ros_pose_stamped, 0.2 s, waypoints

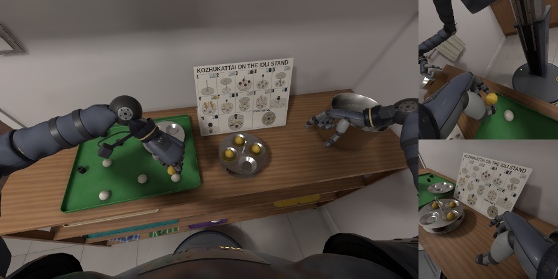R 464 -419 153, -19 46 -87, 93 38 0, 52, tips 15 1 125, 15 92 126, 6 44 74, -10 40 66, -21 39 60. L 358 97 152, 0 0 -100, 51 86 0, 14, tips 15 -26 124, 16 -65 126, 6 -45 64, -10 -42 57, -22 -41 52. Base. Head -3 55. Camera 122 -4 640, 57 -3 -82, -6 -100 0
right_pose: {position: {x: 0.4637, y: -0.4188, z: 0.1526}, orientation: {x: -0.538, y: -0.803, z: -0.144, w: 0.213}}
right_gripper: {position: 0.0518}
right_thumb: {thumb_x: 0.0152, thumb_y: 0.0010, thumb_z: 0.1246}
right_index: {index_x: 0.0149, index_y: 0.0921, index_z: 0.1256}
right_middle: {middle_x: 0.0062, middle_y: 0.0435, middle_z: 0.0744}
right_ring: {ring_x: -0.0096, ring_y: 0.0401, ring_z: 0.0661}
right_little: {little_x: -0.0214, little_y: 0.0390, little_z: 0.0600}
left_pose: {position: {x: 0.3577, y: 0.0975, z: 0.1522}, orientation: {x: -0.265, y: -0.964, z: 0.000, w: 0.001}}
left_gripper: {position: 0.0143}
left_thumb: {thumb_x: 0.0154, thumb_y: -0.0256, thumb_z: 0.1241}
left_index: {index_x: 0.0155, index_y: -0.0650, index_z: 0.1256}
left_middle: {middle_x: 0.0063, middle_y: -0.0446, middle_z: 0.0643}
left_ring: {ring_x: -0.0097, ring_y: -0.0424, ring_z: 0.0572}
left_little: {little_x: -0.0218, little_y: -0.0413, little_z: 0.0520}
base: {forward: 0.0000, left: 0.0000, turn_left: 0.000}
head: {pan: -0.060, tilt: 0.960}

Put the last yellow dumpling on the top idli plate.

right_pose: {position: {x: 0.4634, y: -0.4188, z: 0.1526}, orientation: {x: -0.538, y: -0.803, z: -0.145, w: 0.213}}
right_gripper: {position: 0.0520}
right_thumb: {thumb_x: 0.0151, thumb_y: 0.0008, thumb_z: 0.1246}
right_middle: {middle_x: 0.0062, middle_y: 0.0438, middle_z: 0.0748}
right_little: {little_x: -0.0211, little_y: 0.0393, little_z: 0.0603}
left_pose: {position: {x: 0.3649, y: 0.0468, z: 0.1541}, orientation: {x: -0.286, y: -0.958, z: -0.001, w: -0.003}}
left_gripper: {position: 0.0002}
left_thumb: {thumb_x: 0.0162, thumb_y: -0.0327, thumb_z: 0.1226}
left_index: {index_x: 0.0165, index_y: -0.0575, index_z: 0.1240}
left_middle: {middle_x: 0.0062, middle_y: -0.0448, middle_z: 0.0650}
left_ring: {ring_x: -0.0098, ring_y: -0.0426, ring_z: 0.0572}
left_little: {little_x: -0.0215, little_y: -0.0414, little_z: 0.0519}
